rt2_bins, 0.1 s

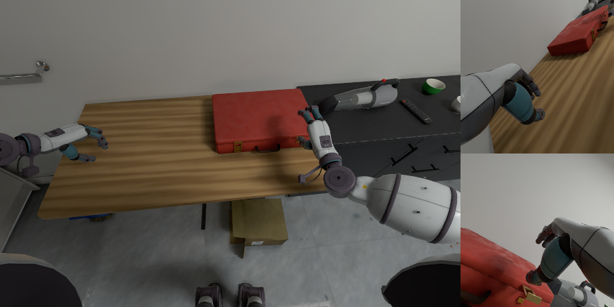R 606 -272 173, 82 10 -56, 56 6 83, 81, tips 21 7 153, 30 108 155, 6 109 155. L 506 480 153, 17 -10 -98, -86 47 -20, 35, tips 21 -30 153, 30 -85 155, 6 -86 154. Base. Head 0 56. Camera 111 0 728, 56 0 -83, 0 -100 0

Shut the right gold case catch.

0 129 123 127 128 128 128 82 128 128 128 128 128 128 128 128 128 128 128 128 128 128 128 180 128 128 128 128 128 128 128 128 128 128 128 128 128 128
